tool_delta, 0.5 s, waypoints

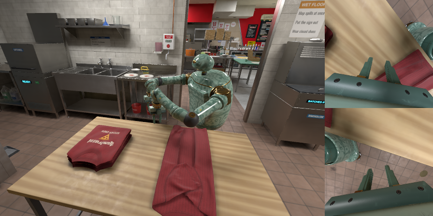R -86 555 1130, 1 100 -1, -94 1 -34, 35. L -28 558 929, 1 100 -1, 94 0 35, 36. Base. Camera 1467, 1 43 90, 100 -2 0

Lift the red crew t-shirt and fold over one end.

R496504500500499506500 L513496502500501507500 B500500500
